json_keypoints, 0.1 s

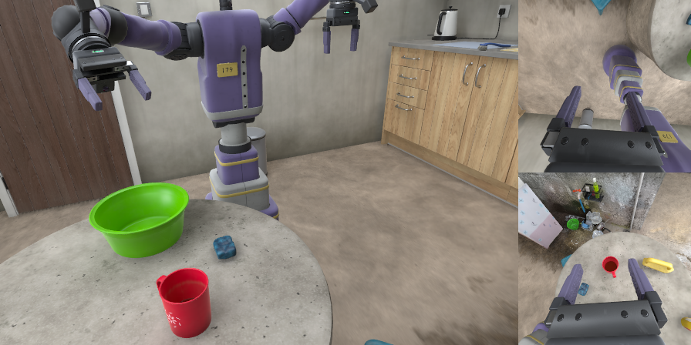R 567 -305 417, 74 34 -58, 42 -91 0, 68. L 316 232 428, 0 0 -100, 0 -100 0, 68. Camera 1130 -261 525, -86 27 -44, 32 95 -5
{"right": {"points": [477.8, -346.4, 485.8, 548.4, -265.5, 416.6, 585.3, -345.4, 416.7]}, "left": {"points": [316.6, 232.1, 548.4, 316.4, 188.2, 428.4, 316.4, 276.2, 428.5]}}

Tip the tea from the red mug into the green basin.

{"right": {"points": [478.6, -346.5, 470.7, 549.4, -265.6, 401.6, 586.1, -345.5, 401.7]}, "left": {"points": [316.8, 231.2, 533.9, 316.7, 187.3, 413.9, 316.7, 275.3, 414.0]}}
